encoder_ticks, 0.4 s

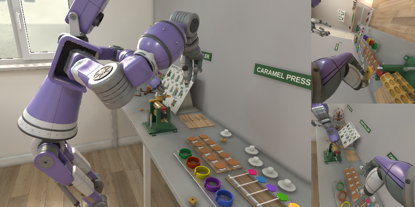R joints 86 82 -33 106 105 -85 -14, 422 -350 393, 1 0 -100, 76 64 0, 37, tips 15 21 124, 23 73 125, 6 73 125, -10 40 66. L joints 101 44 -93 128 41 -46 -4, 464 2 217, 64 0 -77, 0 100 0, 8, tips 15 -30 124, 16 -61 126, 7 -45 62, -10 -43 56. Torso joints 472. Base. Camera 28 -1050 592, 33 88 -35, 94 -35 1
3022,2979,1670,3253,3245,1076,1888,37,15,21,124,23,73,125,6,73,125,-10,40,66,3201,2552,994,3500,2515,1519,2006,8,15,-30,124,16,-61,126,7,-45,62,-10,-43,56,472,0,0,2048

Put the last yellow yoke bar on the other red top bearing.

3024,2977,1670,3254,3243,1075,1890,37,15,21,124,23,73,125,6,74,125,-10,40,66,3202,2555,994,3500,2516,1521,2005,0,17,-46,119,18,-44,120,6,-45,62,-10,-42,56,472,-1,-6,2048
